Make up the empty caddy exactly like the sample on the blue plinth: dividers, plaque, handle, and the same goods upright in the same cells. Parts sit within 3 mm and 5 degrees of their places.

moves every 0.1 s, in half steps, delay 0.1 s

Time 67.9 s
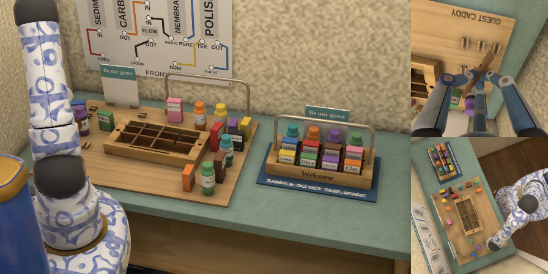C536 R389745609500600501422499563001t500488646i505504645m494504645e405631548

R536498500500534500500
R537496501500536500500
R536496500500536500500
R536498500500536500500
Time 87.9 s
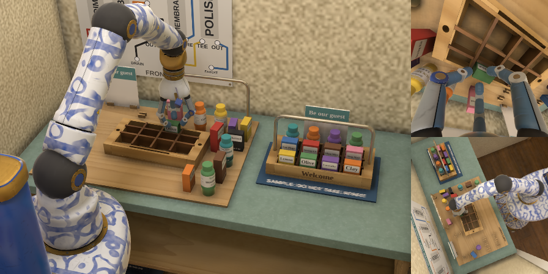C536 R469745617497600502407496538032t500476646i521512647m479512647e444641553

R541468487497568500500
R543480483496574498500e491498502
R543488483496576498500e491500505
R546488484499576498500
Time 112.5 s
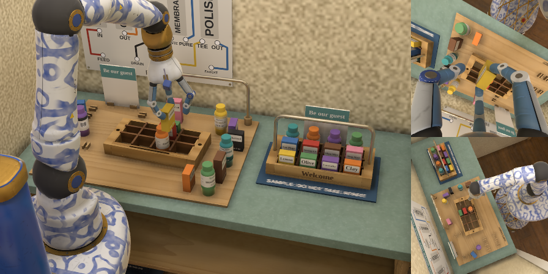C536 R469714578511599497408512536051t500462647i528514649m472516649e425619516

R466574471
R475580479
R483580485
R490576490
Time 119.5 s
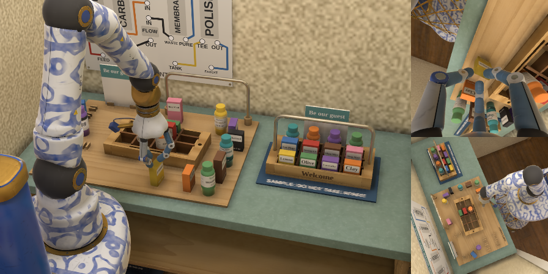C536 R456746570500600501536499593022t500479645i516509644m485509644e428621525

R500530500t500498500
R499522498
R500512500
hold
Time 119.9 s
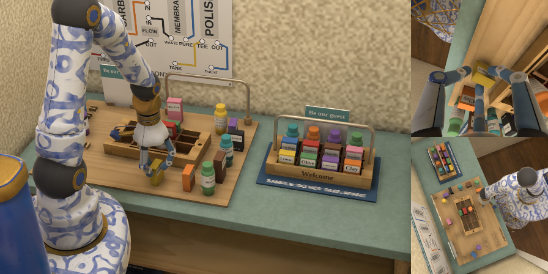C536 R456752570500600501537499593035t500474647i522513647m478513647e431624531

hold
hold
Rt500505500i495497500m505497500
hold
Rt500505500i495497500m505497500
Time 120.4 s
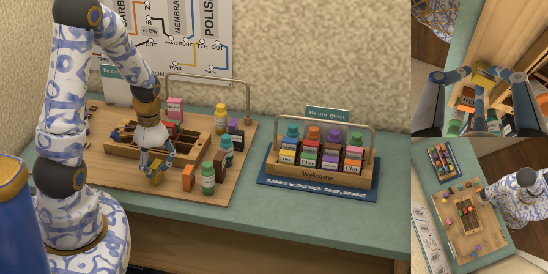C536 R456753570500600501537499593034t500475647i522513647m479512647e431624531

Rt500505500i495497500m505497500
Rt500505500i499499499m501499499
Rt500501500i498499499m503499499
Rt500506497i490494495m511494495
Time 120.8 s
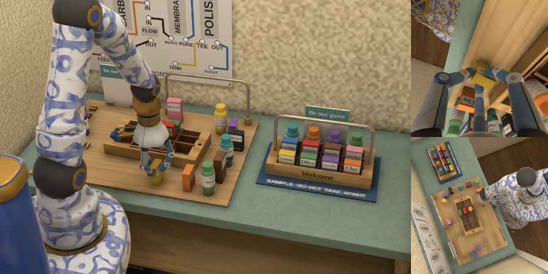C536 R456753570500600501537499593024t500481647i518510647m482510648e431624531

Rt500512494i482490490m519490490
Rt500517491i476487486m524487485
Rt500516492m523488486
hold
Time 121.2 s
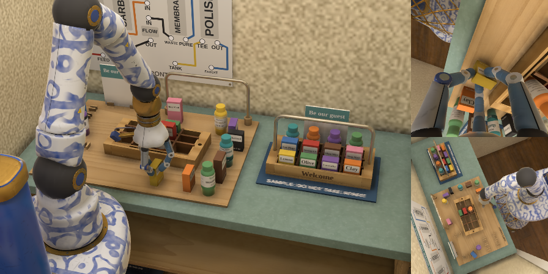C536 R456753570500600501537499593020t500483646i516509646m484508647e431624531

Ri478489487
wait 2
R500484500
R500464500
R501438502500496500500
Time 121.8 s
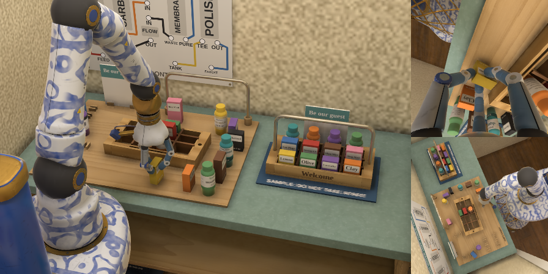C536 R456751570500600501537499593019t500483646i516509646m484508647e430623530

R505418509500492500500
R509410518500482500500
R518412529500470500500
R525428541498456501500
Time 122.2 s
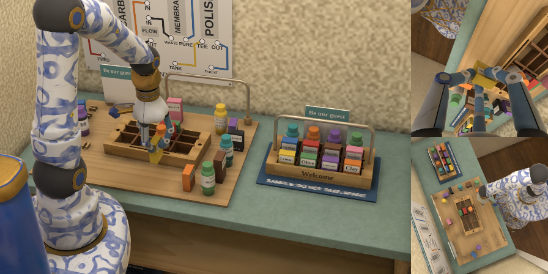C536 R458733573501600502527498596019t500483646i516509646m484508647e425619519

R529450549498446501500
R533472553500444500500i477490487m523489486
R534488552500444500500
R533496550500444500500
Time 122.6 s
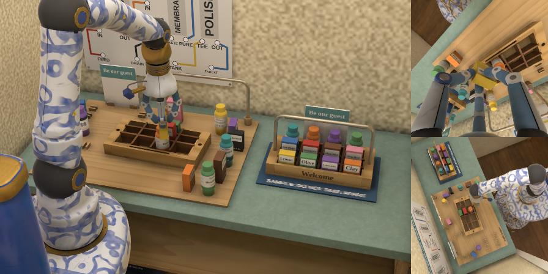C536 R464723584500600501487499599019t500483646i516509646m484508647e427620522

R531500552502444499500
R531500552502444499500
R531500552502442499500
R531500552502442499500
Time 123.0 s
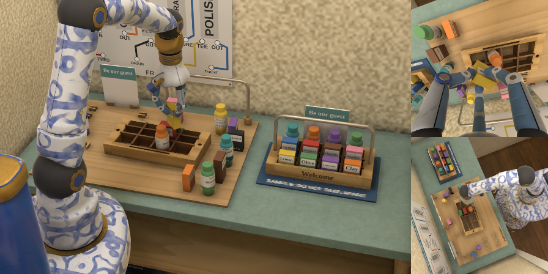C536 R471722595500600501446499584019t500483646i516509646m484508647e433624531

R533502550502444499500
R533508550502444499500
R530516550502446499500
R527532543502452499500
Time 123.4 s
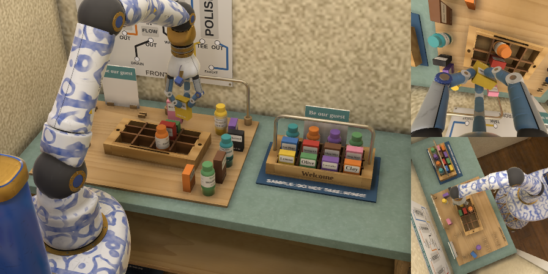C536 R479724606500600501416500553019t500483646i516509646m484508647e441630539

R520544535502462499500
R514540520502478499500
R502526506t500514493i477490487m524490486
R499512498
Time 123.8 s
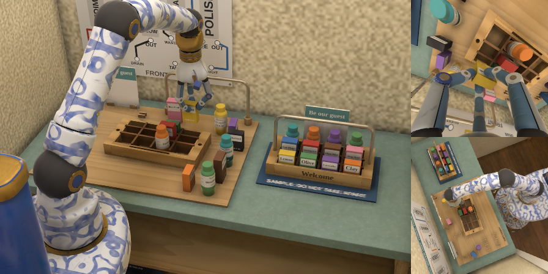C536 R483732613500600501405500532019t500483646i516509646m484508647e447638546

R500504500500500500500
hold
hold
hold
R502508499501500502500
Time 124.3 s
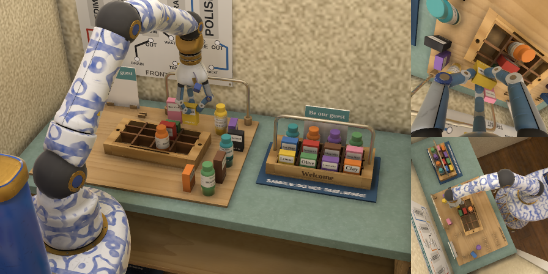C536 R482733613500600501405500532019t500483646i516509646m484509647e448638547

R502522499501500504500
R500540500501500504500
R500554500
R499556498
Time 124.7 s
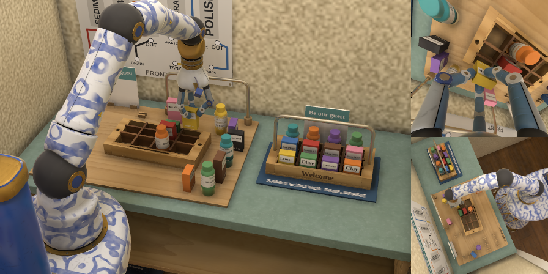C536 R483738613498600501405498532019t500483646i516509646m484509647e450640548

R499550498
R500536500
R500526500
R499512498
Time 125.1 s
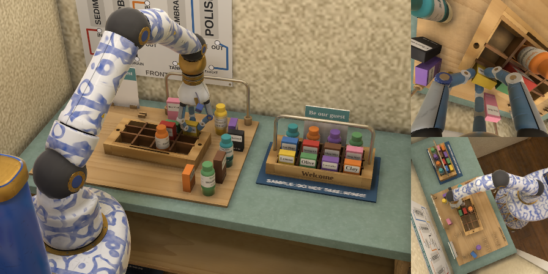C536 R482749613498600501405498532019t500483646i516509646m484509647e452644551

Ri476491487m524491486
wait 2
R500502500t500507497i487495495m513495494
Rt500499500i500499500m500499500
Ri501500500m499500500
Rt500498500i501501500m499501500
Rt500498500i501501500m499501500
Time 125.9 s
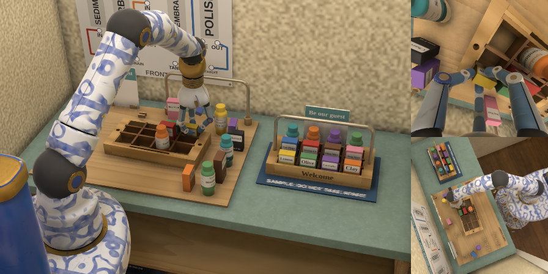C536 R482751613498600502405498532023t500482646i518509647m482509647e452645551

R500500500t500497500i502502500m498502500
Rt500498500
hold
Rt500499500
hold
Rt500498501
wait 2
R500482500t500497500i502501500m497502500
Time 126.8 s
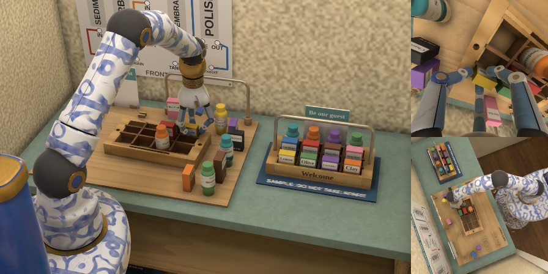C536 R482751613498600502405498532030t500477647i520512647m480511647e452645551

R500460500500504500500
R504438502500518500500
R508430504500534500500
R511446504498552501500
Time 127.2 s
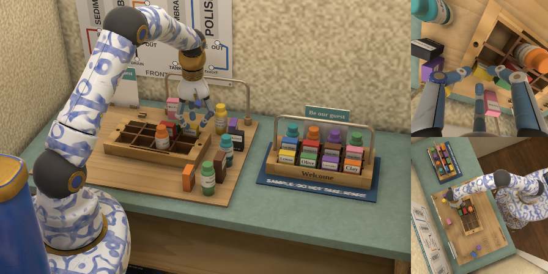C536 R483743613498600502407498538035t500474647i522512647m477513647e450642549

R514470504497568500500
R518490506497572500500
R516496507498572501500
R517500505498572501500
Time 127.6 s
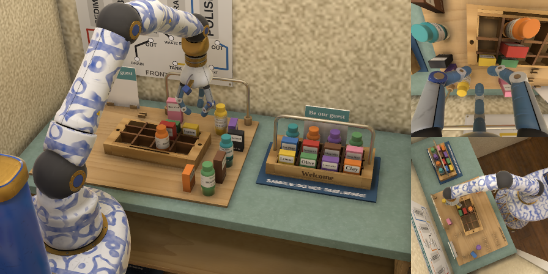C536 R486735614499600502435498576036t500474647i522513647m477513647e448640550

R517500505499574498500
R515500506499574498500
R515500506500572500500
R517500505498572501500
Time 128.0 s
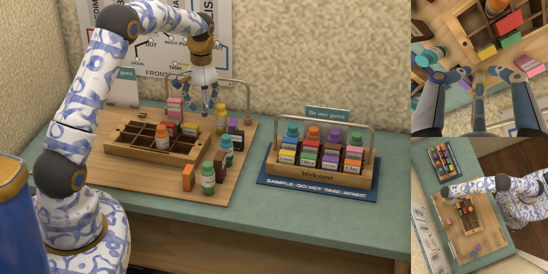C536 R489735615499600501486498599036t500474647i522513647m477513647e446642553

R517500505497574500500
R517500505499574498500
R515500506500572500500
R517500505500572500500
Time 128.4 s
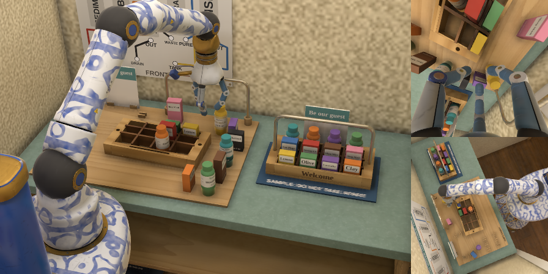C536 R493735616499600501541500591036t500474647i522513647m477513647e445645556

R515500503499574498500
R514500504499574498500
R515500506500572500500
R518498506500572500500
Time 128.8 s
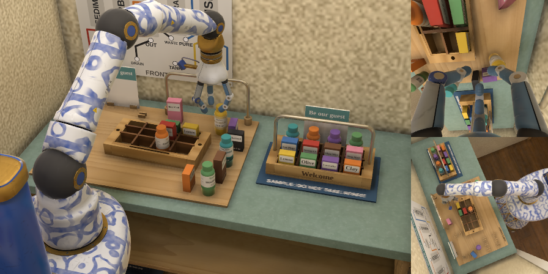C536 R496735617499600501584500554036t500474647i522513647m477513647e445648560

R517500505499574498500e492518519
R515500506499574498500
R515500506500572500500
R517500505502572499500
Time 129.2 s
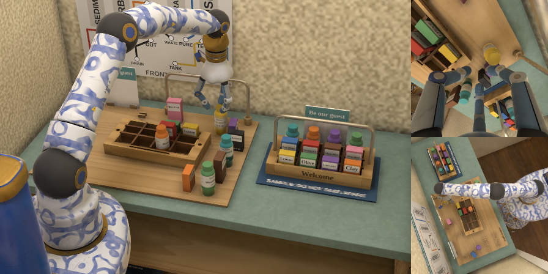C536 R500735619499600500600501501036t500474647i522513647m477513647e444652563

R517500505502572499500
R515498506499572498500
R517500505499574498500
R515500506502572499500
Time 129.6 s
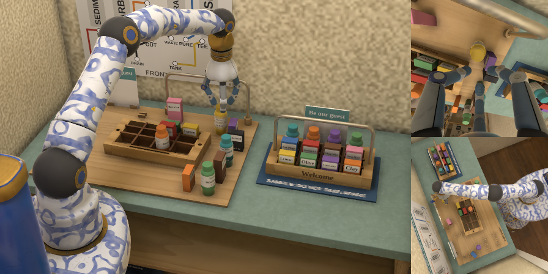C536 R503735620500600501585501447036t500474647i522513647m477513647e445656566

R515500503500574500500
R517500505500574500500
R515502506502572499500
R515504506502572499500
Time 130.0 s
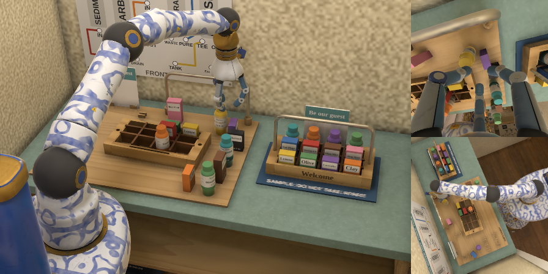C536 R507735621500600501543501410036t500474647i522513647m477513647e446661568

R515508506500568500500
R514524504500562500500
R510536502499550498500
R506536501499530498500
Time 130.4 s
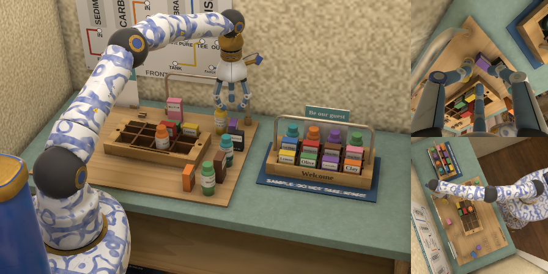C536 R510738622500600501493501400036t500474647i522513647m477513647e448666570

R503528500502512499500
R502516499
R500504500500500500500
hold
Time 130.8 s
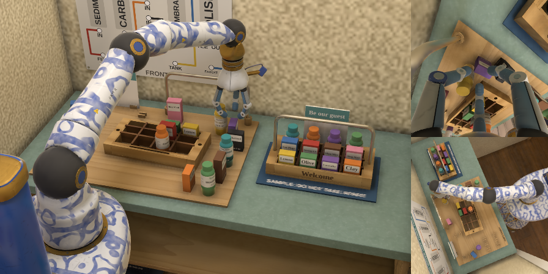C536 R511744622501600501478501402036t500474647i522513647m477513647e448668571

hold
hold
R499510498
R500522497501496502500
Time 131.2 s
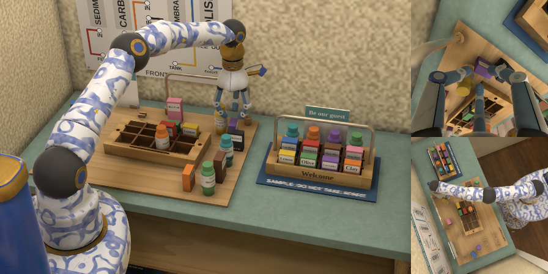C536 R511745622501600501478501402036t500474647i522513647m477513647e448669571

R502530496
R502532496500498500500
R499526498
R500518500
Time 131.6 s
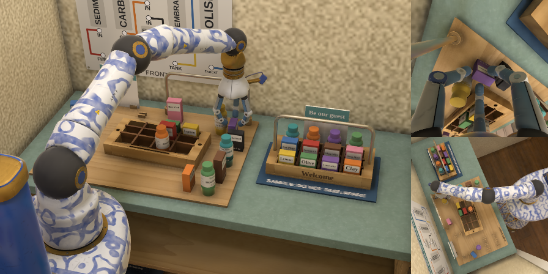C536 R511751622500600501481501402036t500474647i522513647m477513647e449671572

R500508500
R500502500
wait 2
Rt500505500i495497500m505497500
hold
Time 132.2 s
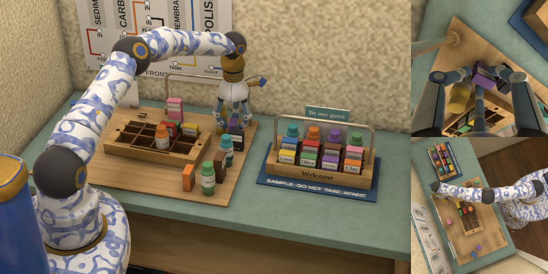C536 R511753622500600501481501402036t500474647i522513647m477513647e449672572

Rt500505500i495497500m505497500
Rt500505500i495497499m506497499
Rt500505500i499499499m503498499
Rt500501500i498499499m502499499
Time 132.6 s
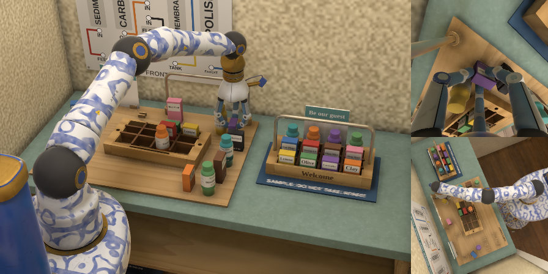C536 R511753622500600501481501402024t500480647i517510647m482510647e449671572

Rt500506497i490495495m510494495
Rt500512493i481490490m518490490
Rt500517491i476487486m523487486
hold
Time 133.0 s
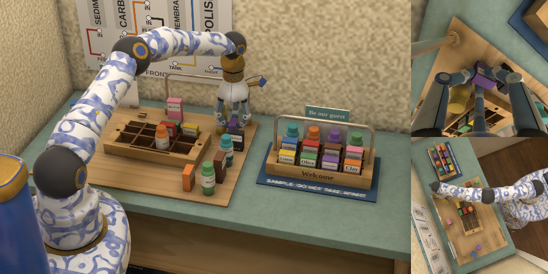C536 R511753622500600501481501402021t500482646i516509646m483509647e449671572

Rt500514493i478488487
Rm523489487
hold
hold
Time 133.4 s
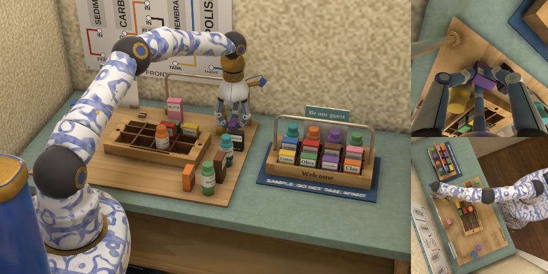C536 R511753622500600501481501402019t500483645i516508646m484508646e449672572

R500482500
R500462500
R497438500
R496416501500498500500
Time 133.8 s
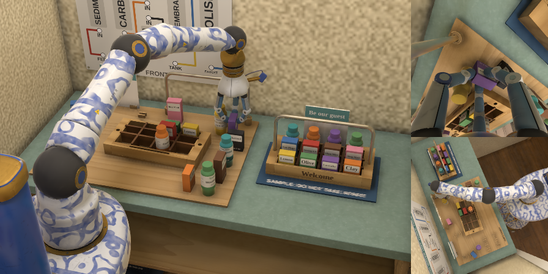C536 R511747622500600501481501402019t500483645i516508646m484508646e449670572

R493402501500494500500
R487400500498490501500e493472488
R478400502498486501500
R468404502498480501500
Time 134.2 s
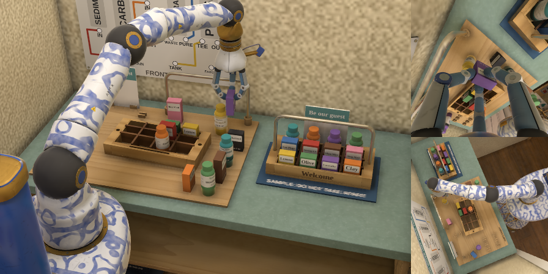C536 R509726622500600501486501401019t500483645i516508646m484508646e447662569

R454414501500470500500
R439428501500460500500i478490487m523490487
R426450503498450501500
R418474504498444501500
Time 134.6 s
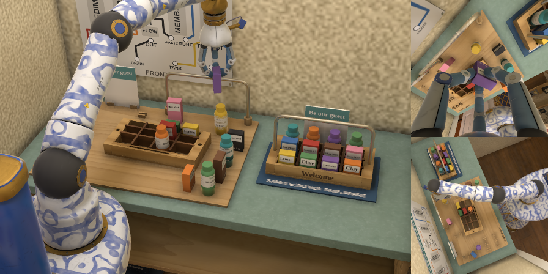C536 R497708622501600501513501401019t500483645i516508646m484509646e440652565

R416490504500444500500
R414496502500444500500
R414498502498444501500
R416500504498444501500
